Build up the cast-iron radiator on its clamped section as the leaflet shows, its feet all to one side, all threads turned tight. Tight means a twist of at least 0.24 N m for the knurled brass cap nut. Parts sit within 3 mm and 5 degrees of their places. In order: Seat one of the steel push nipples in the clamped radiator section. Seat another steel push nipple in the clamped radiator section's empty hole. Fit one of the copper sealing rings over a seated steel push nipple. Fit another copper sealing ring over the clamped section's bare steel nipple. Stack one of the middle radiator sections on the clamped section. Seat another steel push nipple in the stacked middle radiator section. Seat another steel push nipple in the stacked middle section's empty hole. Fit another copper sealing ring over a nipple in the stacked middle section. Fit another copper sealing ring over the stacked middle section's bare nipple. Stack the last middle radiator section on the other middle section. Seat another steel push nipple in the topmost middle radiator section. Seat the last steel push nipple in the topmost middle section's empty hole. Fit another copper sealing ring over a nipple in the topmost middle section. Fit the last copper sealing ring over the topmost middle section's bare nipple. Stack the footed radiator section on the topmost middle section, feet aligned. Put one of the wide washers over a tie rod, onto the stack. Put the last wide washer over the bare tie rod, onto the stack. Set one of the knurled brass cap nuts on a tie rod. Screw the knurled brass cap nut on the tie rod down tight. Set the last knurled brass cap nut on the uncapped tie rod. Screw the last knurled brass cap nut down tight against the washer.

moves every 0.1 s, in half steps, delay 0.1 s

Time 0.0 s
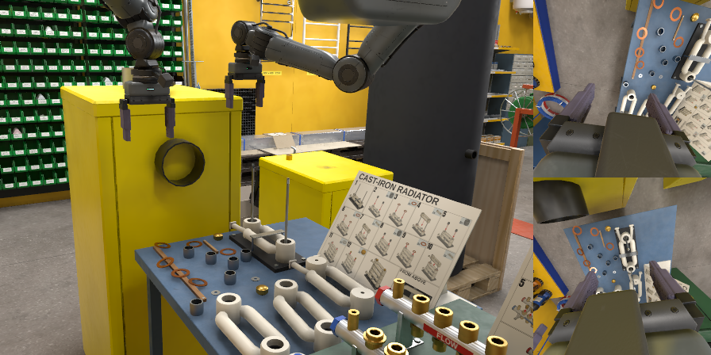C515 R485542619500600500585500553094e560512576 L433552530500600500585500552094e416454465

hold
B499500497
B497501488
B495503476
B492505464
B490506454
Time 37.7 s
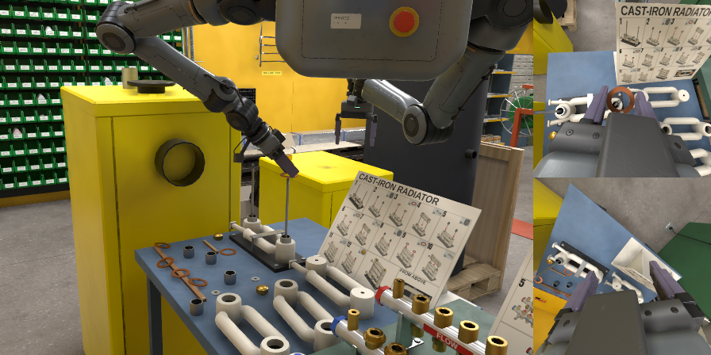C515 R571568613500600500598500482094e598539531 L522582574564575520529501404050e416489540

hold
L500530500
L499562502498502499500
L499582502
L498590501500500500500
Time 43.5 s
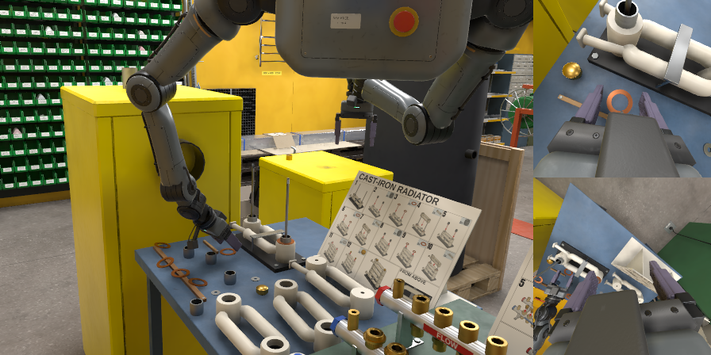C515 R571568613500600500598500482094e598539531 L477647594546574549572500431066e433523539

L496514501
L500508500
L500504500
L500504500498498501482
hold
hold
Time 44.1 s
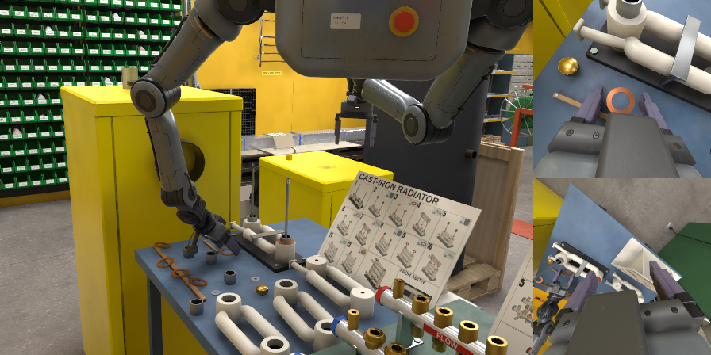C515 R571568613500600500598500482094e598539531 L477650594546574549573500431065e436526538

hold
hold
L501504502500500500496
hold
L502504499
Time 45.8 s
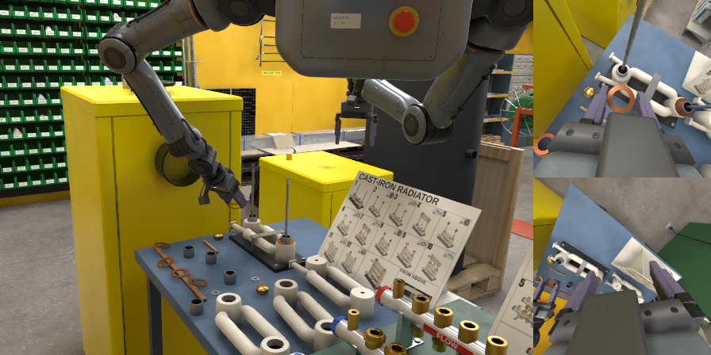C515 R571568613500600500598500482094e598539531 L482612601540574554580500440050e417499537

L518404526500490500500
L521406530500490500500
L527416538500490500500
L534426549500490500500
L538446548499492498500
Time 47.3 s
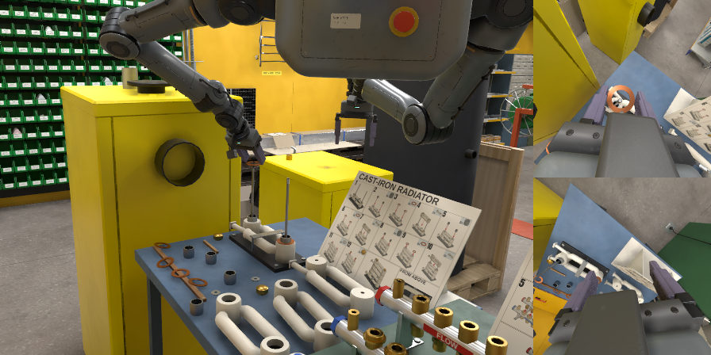C515 R571568613500600500598500482094e598539531 L494586618532574559588500452049e417492541

L499590498e527542522
L500594500e533550520
L499596498
L499596498
L500592500
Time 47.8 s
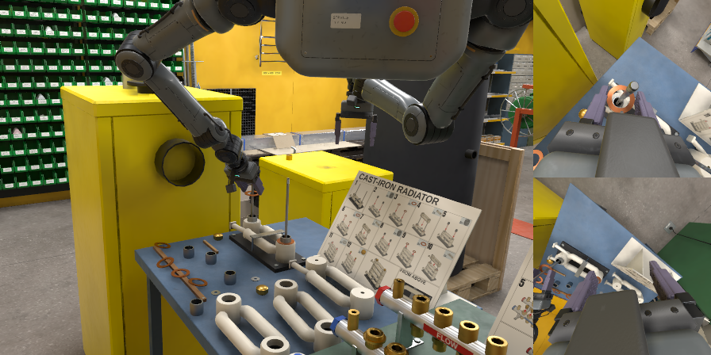C515 R571568613500600500598500482094e598538531 L493612618532574559588500453049e425504546

L500574500
L499554498
L498528499
hold
hold
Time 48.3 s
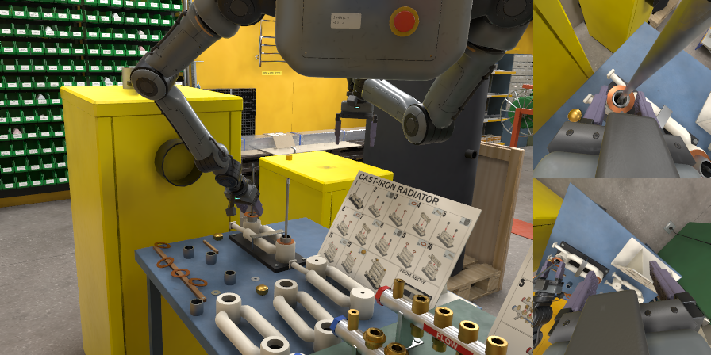C515 R571568613500600500598500482094e598539531 L493627618532574560588500453049e433516547

hold
hold
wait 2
L501508502500502500500
L502514501
L502518499e513508509
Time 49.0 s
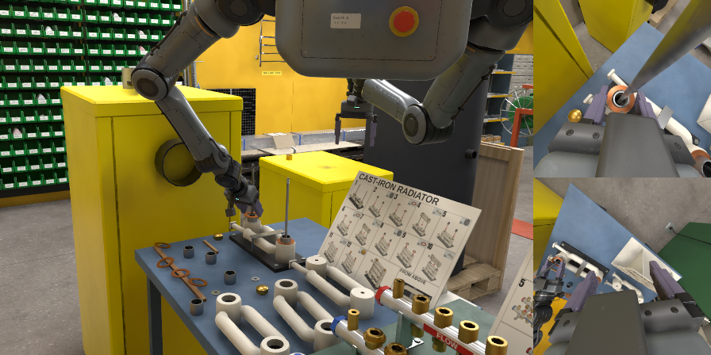C515 R571568613500600500598500482094e598539531 L493628618532574559588500452049e434516547

L499518498
L500514500
L500512500
hold
hold
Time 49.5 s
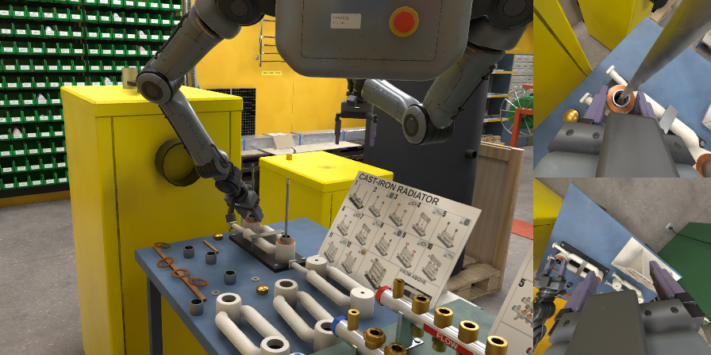C515 R571568613500600500598500482094e598539531 L494632618532574559588500452049e437519548

L498500501
hold
hold
hold
L500500500498500501514
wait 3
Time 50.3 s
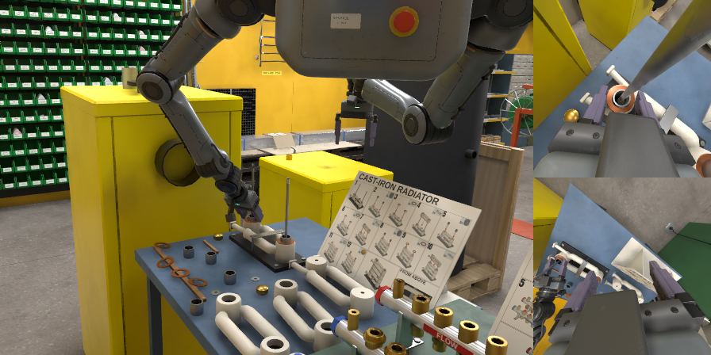C515 R571568613500600500598500482094e598539531 L493632618532575559588500452058e437518548

hold
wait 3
L492484479
L483466455498498501460
L487468431494494502460
L504478416490490503460
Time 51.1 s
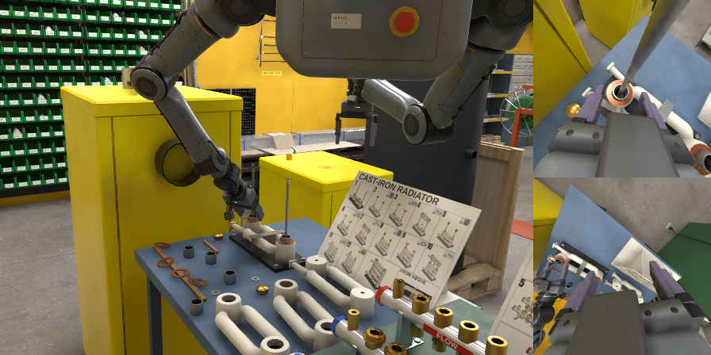C515 R571568613500600500598500482094e598539531 L492628613531575558588500453063e432515546

L521492405485484504500
L529502403481480505500e493500490
L533506402481480505460e500508494
L533506402481480505468e504514493
L532508398480480503500
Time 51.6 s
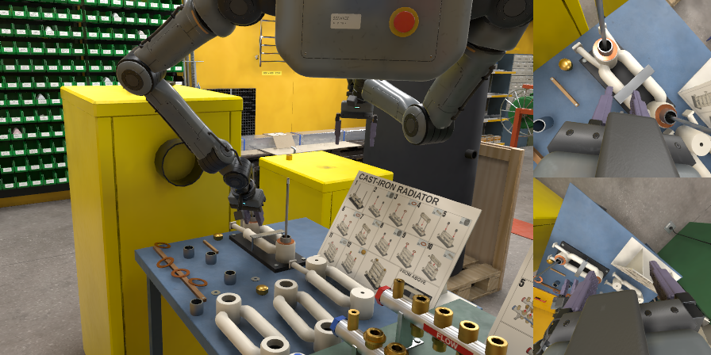C515 R571568613500600500598500482094e598539531 L497626588520584551594498467026e427513541

L532508400480482503500
L530508400479482506500
L533506402480480503500
L535504401480480503500e517530487
L534506397480480501500e520532484
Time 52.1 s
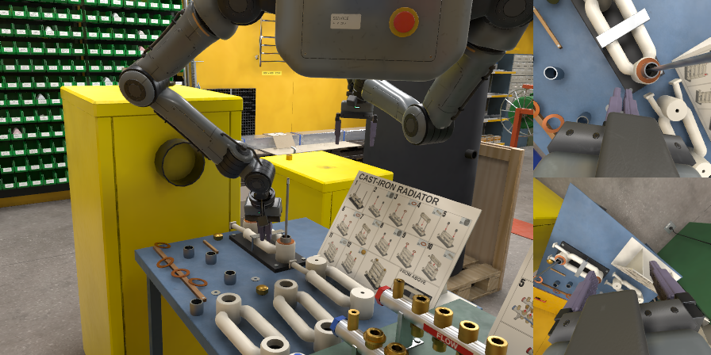C515 R571568613500600500598500482094e598539531 L505627559508593536599497486007e430520537

L532506400480480501500e520536474
L532506400480482501500e519540466
L536504399479482500500e519542457
L536504399479480498500e520540451
L534504397479480498500
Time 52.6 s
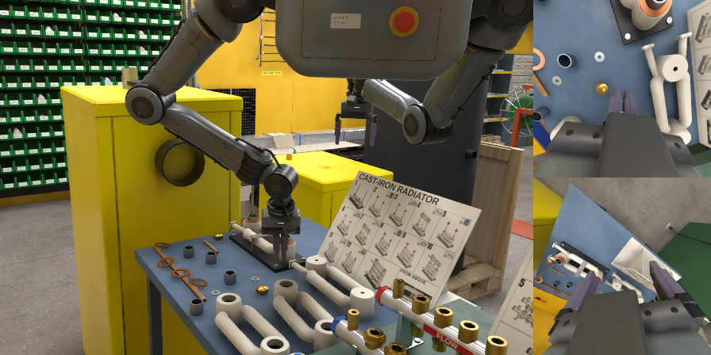C515 R571568613500600500598500482094e598539531 L515629531502598519600497505007e435530529

L534504397481480497500
L534504399481480497500
L536504399481480497500
L536504399480482495500e522526446
L537502401480482495500e522522450
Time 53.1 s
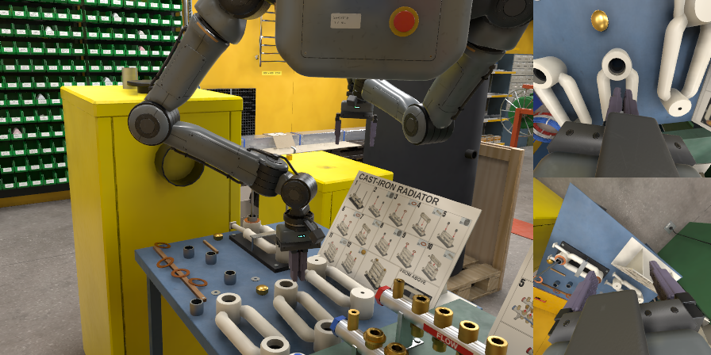C515 R571568613500600500598500482094e598539531 L525630503503600500597497525007e441540513

L534502405481482497500e522518452
L532506412482482497500
L522516438489488497500
L511524466493494498500
L505518488
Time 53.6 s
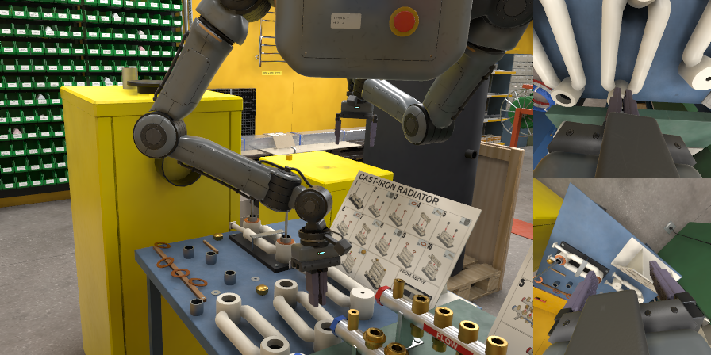C515 R571568613500600500598500482094e598539531 L533632479507599485592500540007e447544502

hold
hold
hold
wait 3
L491508519
L482518540
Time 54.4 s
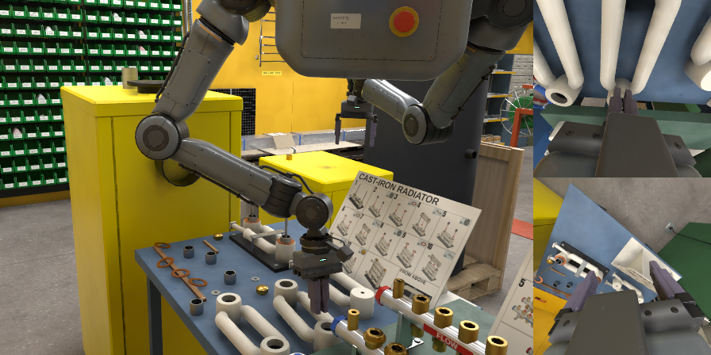C515 R571568613500600500598500482094e598539531 L534634477508598483591500541007e448545501

L478522550498500501500
L480522549
L482526540
L486528531e502502514
L492528517
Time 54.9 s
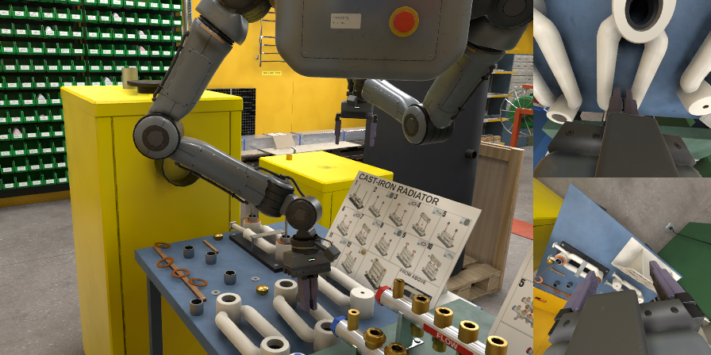C515 R571568613500600500598500482094e598539531 L529640489508598482591500541007e446544501

L500526506
L500524500
L500522500500500500516
L500512500
hold
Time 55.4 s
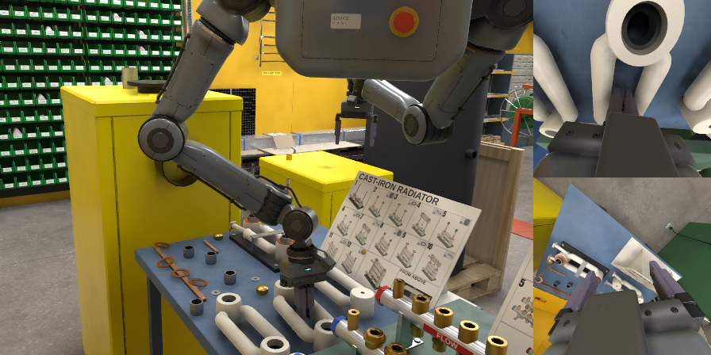C515 R571568613500600500598500482094e598539531 L528647491508598482591500541007e448545503

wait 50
L500498500
hold
hold
L500466500
L500434500
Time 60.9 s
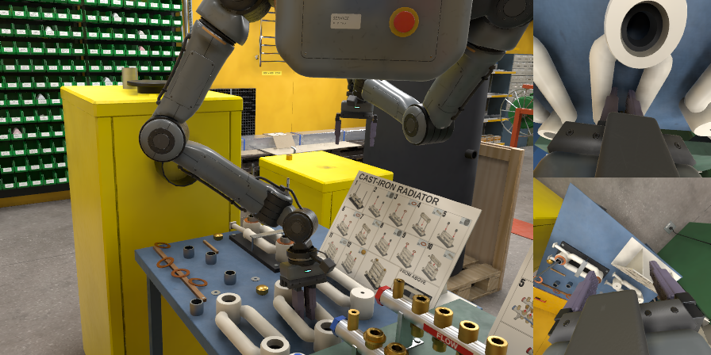C515 R571568613500600500598500482094e598539531 L528647491507598482591500541018e448546503

L501412502499504498500e471480492
L494410508500508500500e475482490
L483422519500518500500
L470440527499528498500
L462454534499534498500
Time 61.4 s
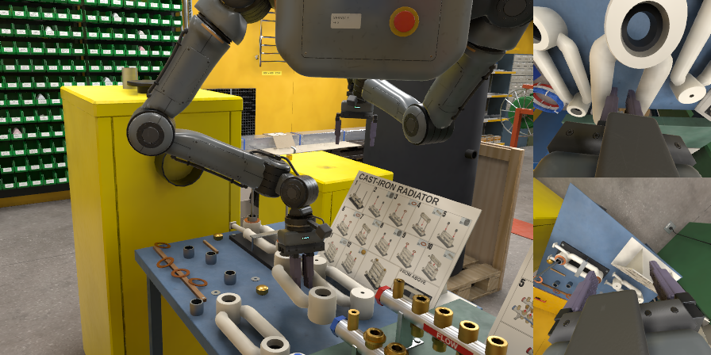C515 R571568613500600500598500482094e598539531 L525627494506598482595500531018e442541500

L458460537500538500500
L458460537501538502500
L458460537502536499500e498498544
L462462535501534498500e485484589
L458464537500534500500e483470619
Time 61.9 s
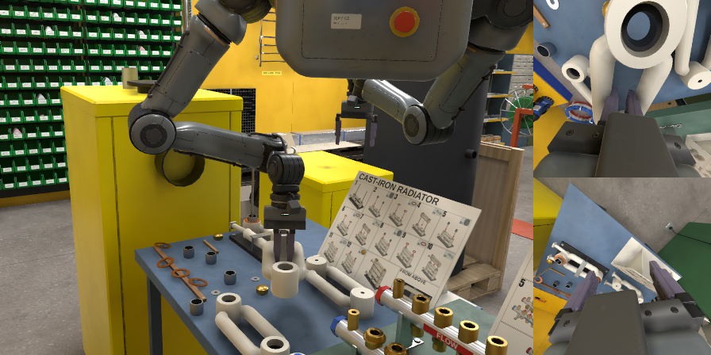C515 R571568613500600500598500482094e598539531 L514618503500598481600500497018e441541504

L458462537501536502500e485456625
L456462535501536502500e485448612
L454460536498536501500e484446592
L454460538498538501500e484446575
L457458539500538500500e484446563
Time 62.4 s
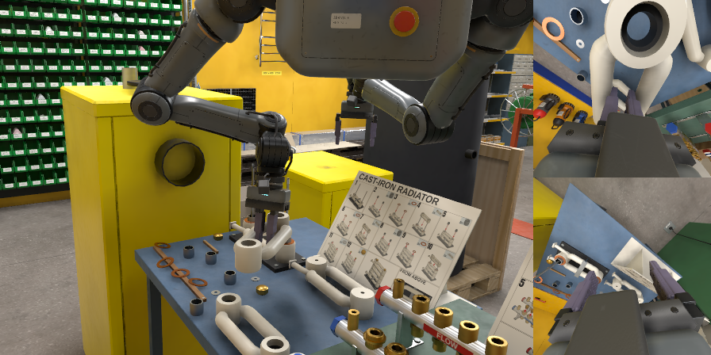C515 R571568613500600500598500482094e598539531 L502609512493598482593500463018e436529533

L459458538500536500500e483446550
L458460537500536500500e483446542
L461462538500536500500e484444538
L465462539500536500500e487446535
L470462542500534500500e490448530
